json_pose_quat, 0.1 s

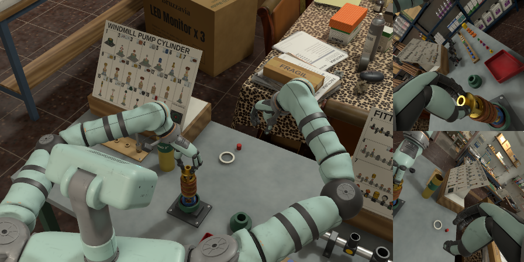R 548 -329 321, 0 0 -100, 77 64 0, 33, tips 13 17 104, 20 62 106, 5 62 105. L 467 -118 212, 0 1 -100, 17 99 1, 16, tips 13 -25 104, 20 -54 105, 5 -53 105. Base. Camera -414 -245 1214, 72 8 -69, 10 -100 -1
{"right": {"position": [0.548, -0.329, 0.321], "rotation": [0.002, -0.423, -0.906, -0.001], "gripper": 0.033, "thumb": [0.013, 0.017, 0.104], "index": [0.020, 0.062, 0.106], "middle": [0.005, 0.062, 0.105]}, "left": {"position": [0.467, -0.118, 0.212], "rotation": [0.002, 0.084, 0.996, 0.004], "gripper": 0.016, "thumb": [0.013, -0.025, 0.104], "index": [0.020, -0.054, 0.105], "middle": [0.005, -0.053, 0.105]}, "base": [0.000, 0.000, 0.000]}

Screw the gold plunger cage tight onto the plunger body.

{"right": {"thumb": [0.013, 0.016, 0.104]}, "left": {"position": [0.466, -0.118, 0.213], "rotation": [0.002, -0.133, 0.991, 0.000], "gripper": 0.020, "thumb": [0.014, -0.024, 0.104], "index": [0.020, -0.057, 0.105], "middle": [0.005, -0.055, 0.105]}}
